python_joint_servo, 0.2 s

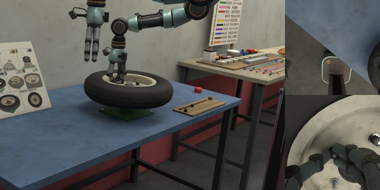R joints 33 2 43 2 -76 126, 576 -256 137, 0 0 -100, -60 -80 0, 2, tips 0 -11 145, 12 9 145, -12 9 146. L joints 49 -15 46 -10 -96 101, 638 91 314, 0 0 -100, 0 -100 0, 126, tips 0 75 145, 12 -74 147, -12 -74 147. Torso joints 939. Base. Camera 506 1303 528, -3 -96 -27, -100 1 9
right.servo_j([0.584, 0.032, 0.749, 0.031, -1.327, 2.191])
right.gripper.move(0.002)
right.move_thumb(0.000, -0.011, 0.145)
right.move_index(0.012, 0.009, 0.145)
right.move_middle(-0.012, 0.009, 0.146)
left.servo_j([0.855, -0.265, 0.804, -0.174, -1.674, 1.755])
left.gripper.move(0.126)
left.move_thumb(0.000, 0.075, 0.145)
left.move_index(0.012, -0.074, 0.147)
left.move_middle(-0.012, -0.074, 0.147)
torso.move(0.939)
base.move(0.000, 0.000, 0.000)

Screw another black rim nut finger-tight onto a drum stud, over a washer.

right.servo_j([0.595, 0.035, 0.728, 0.034, -1.325, 2.712])
right.gripper.move(0.000)
right.move_thumb(0.000, -0.009, 0.144)
right.move_index(0.012, 0.010, 0.146)
right.move_middle(-0.012, 0.008, 0.145)
left.servo_j([0.854, -0.265, 0.805, -0.175, -1.675, 1.755])
